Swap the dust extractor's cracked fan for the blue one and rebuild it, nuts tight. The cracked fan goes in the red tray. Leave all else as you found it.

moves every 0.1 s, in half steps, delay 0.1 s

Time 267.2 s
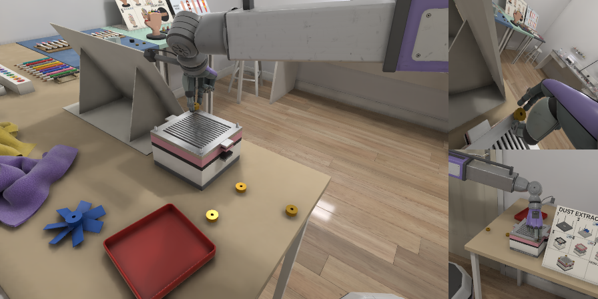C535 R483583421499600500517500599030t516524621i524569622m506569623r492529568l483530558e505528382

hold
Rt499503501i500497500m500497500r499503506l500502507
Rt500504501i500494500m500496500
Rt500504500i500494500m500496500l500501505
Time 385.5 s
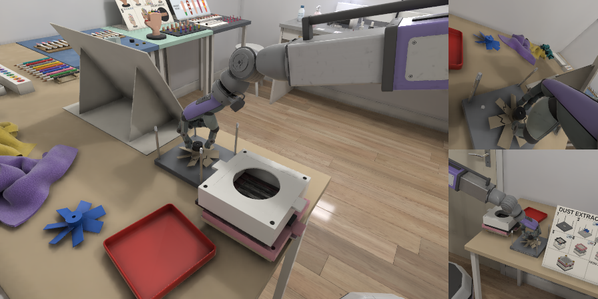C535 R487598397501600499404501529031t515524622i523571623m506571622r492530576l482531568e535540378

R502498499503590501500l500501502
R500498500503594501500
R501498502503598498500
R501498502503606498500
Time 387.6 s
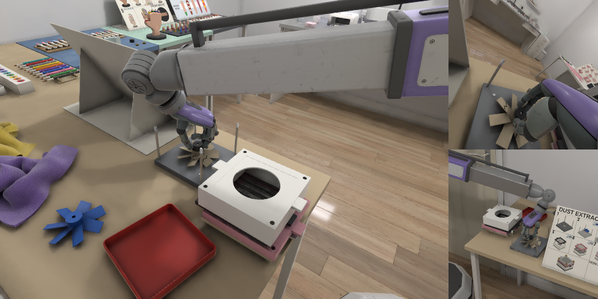C535 R487598396500600500592500540022t515529622i523567623m506565623r492531578l482532570e486542373

Rt500499500i500497500m500501500
Ri500496500
Rt500503499i500501500m500499499
Rt501511497i499497499m500494498r500499497l501500498
Rt501512497i499496499r500499496l502499496
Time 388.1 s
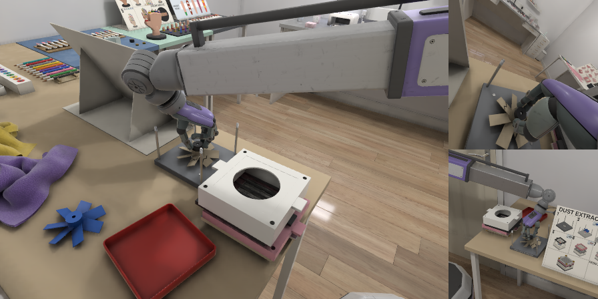C535 R487598396500600500592500540022t515529622i524565623m506566623r492531578l482532570e486542373

Rr500499496
R503498501500468500500t501511497i500494499m500494499r500499496l502499496
R503498501501424502500t501513496i499493498m500493498r500499496l501499496
R504498500501398502500t501514495i499493498m500492497r500499496l501499496
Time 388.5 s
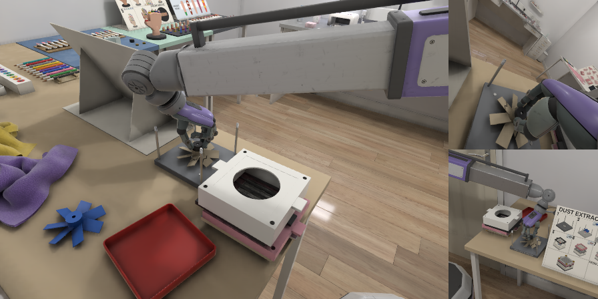C535 R487598396501600500588500548018t515531622i523565623m506564622r492530574l483531566e487542372

R504498500500390500500t502517494i499493498m500491497r500499496l501499496
R503498501500388500500t501519493i499492498m500491497r500499496l501500496
R503498501501388502500t501520492m500491496r500499496
R503498501499388503500r500499496
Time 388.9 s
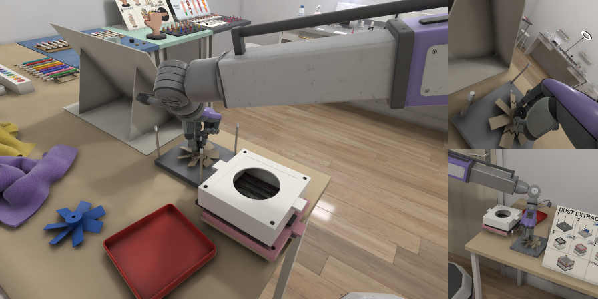C535 R487598396501600499528500596017t516531622i524564622m506563622r492529570l484530560e505541361

R503498501499388503500r500500496l500501498
R503498501499392503500r500500496
R503498501499400503500
R501498502499404503500
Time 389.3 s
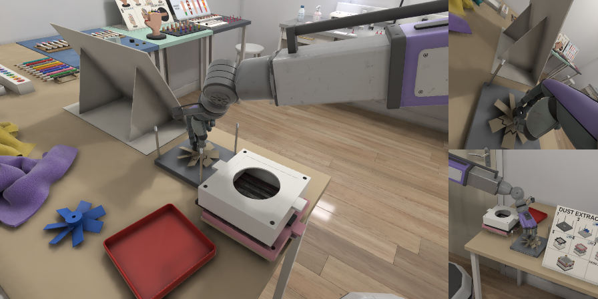C535 R487598396502600499451501587017t516532621i524564623m506564622r492528566l483531557e526541365

R501498502499410503500t500518493i498491498m500489496r500501497
R501498502498410504500
R501498502498406504500
R501498502497402502500
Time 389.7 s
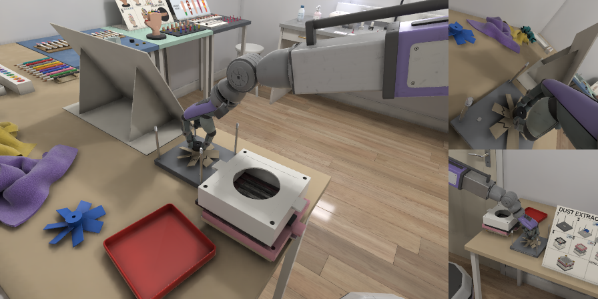C535 R487598396502600501407501536017t516532621i524564623m506564622r492529564l483531557e535540377

R501498502497398502500
R500498500497392502500
R500498500498388501500
R500498500497388499500
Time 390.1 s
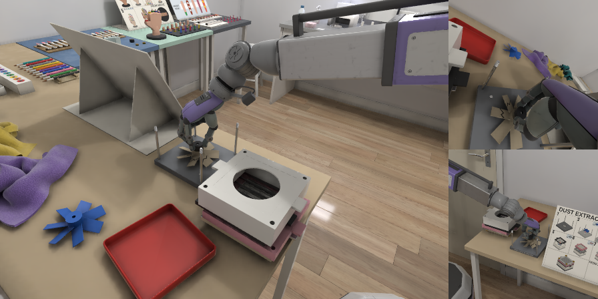C535 R487598396500600501407501463017t516532621i523564623m506564622r492529564l483531557e531541395

R500498500496388498500
R500498500496388498500
R500498500497388499500
R500498500497390499500
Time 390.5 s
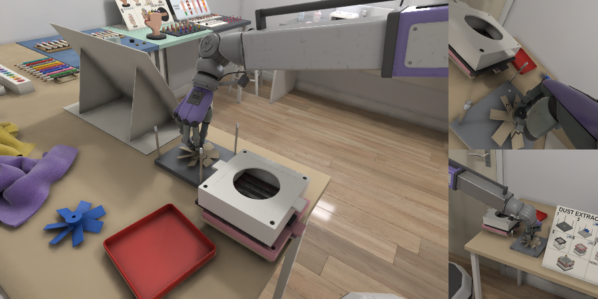C535 R487598396500600501464501407017t515532621i523564623m506563622r492529564l483531557e514542409

R500498500498420497500
R502498499498464497500
hold
R502498499
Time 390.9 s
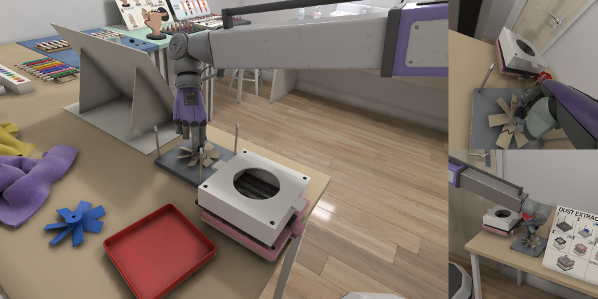C535 R487598397500600500519500402017t516532621i523564623m506563622r492529564l483531557e499542410

Rt500517494i499493498m500491497
R502496499500504500500t500508497i500497499m500496498r500500499
R502496499500508500500t500499500i500501500m500501500r500500501l500500501
R502496499500538500500r499500500l499500500
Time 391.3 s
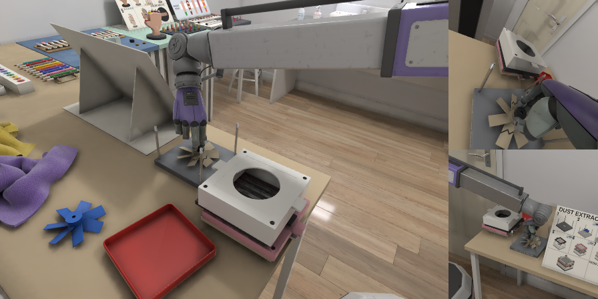C535 R487598396500600500517500401018t516531622i524564623m506564622r493529564l483531557e499542410

R502496499500578500500m500501500r500500499l501500500
R503496501501602502500t500500499i500501500m500501500r500500499l501500500
R504496500501610502500t501499500i500502500m500502500l501500500
R503496498501610502500t501496500i500505500m500505500r500500502l500500502
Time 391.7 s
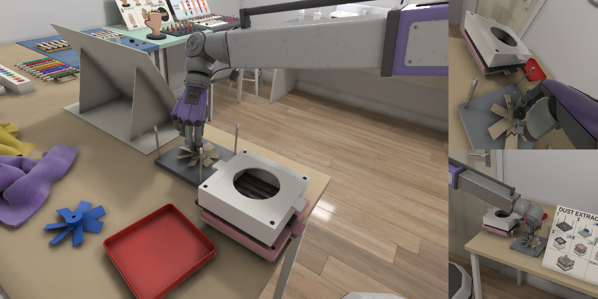C535 R487598396501600500470500404022t515528622i524565623m506565622r492529564l483531556e511542410

R503498501501610502500t501496500i500504500r500499505l500499505
R503498501501610502500t500497500r499501509l500500509
R503498501501612502500l500500508
R503496501502608503500r499501505l499501508
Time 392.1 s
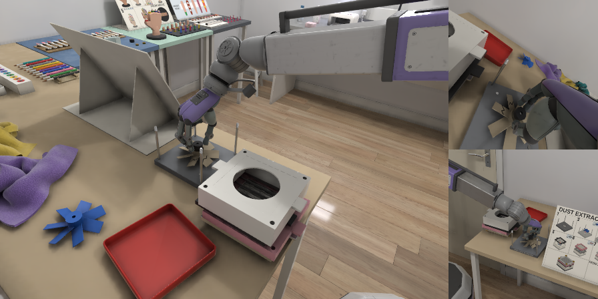C535 R487598396501600500410501456030t516525622i524570623m506570622r492528570l483530561e529541398

R502496499504604502500m500501500r500501503
R502496499503598501500r500501503l500502504
R502498499503592501500l500501502
R502498499503590501500r500501502l500501502
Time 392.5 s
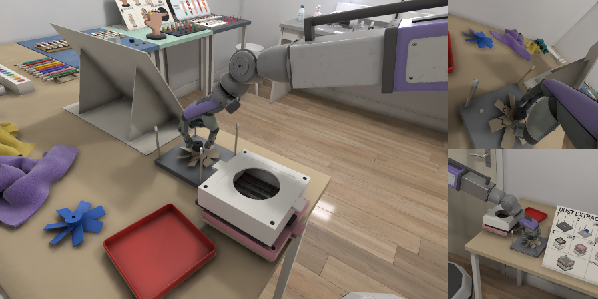C535 R487598396501600499405502530031t515524622i524570623m506571622r492530576l482531568e535540380

R500496500503592501500
R498496501504598500500
R498496501504604500500
R501496502504608500500
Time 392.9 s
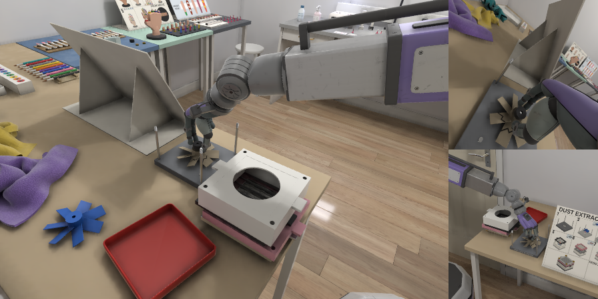C535 R487598396500600498445502584031t515524622i524570623m506571622r492531578l482532570e528540366

R501498502503610498500
R499498503502610499500
R498498501501612497500
R501498502501612497500
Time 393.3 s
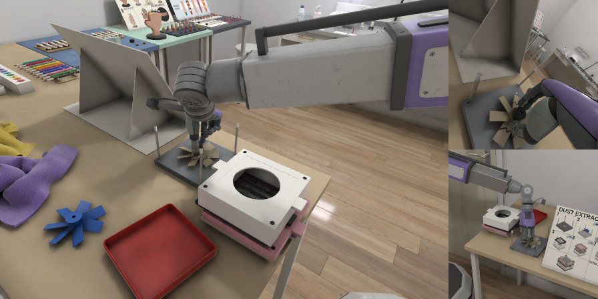C535 R487598396499600499521501598031t515524622i524570623m506571622r492531578l482532570e509541361

R501498502501612497500
R501498502499608498500
R501498502498576497500
hold
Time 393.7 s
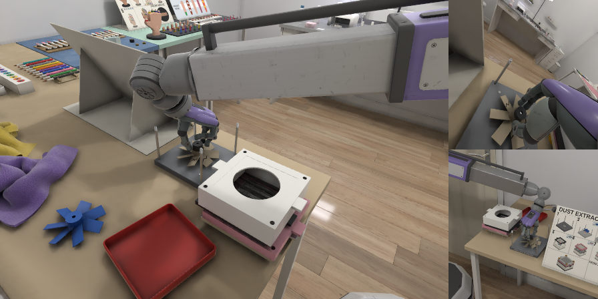C535 R487598396499600500585501553031t515524622i524570623m506571622r492531578l482532570e489542370

R503496501499506498500
hold
Rt500501500
Rt500504500i500497500m500496500
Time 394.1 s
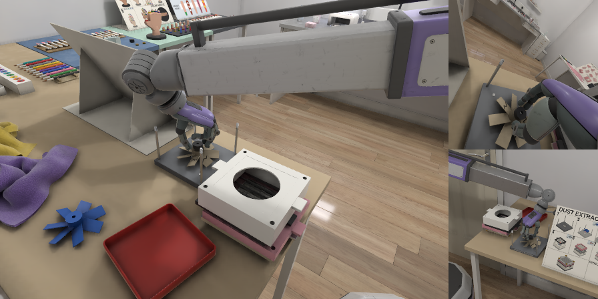C535 R487598396500600500591500540031t515524622i524570623m506571622r492531578l482532570e486542373

Rt500505500
Ri500496500m500496500
Rt499504500i500496500m500496500
Rt499504500i500496500m500496500
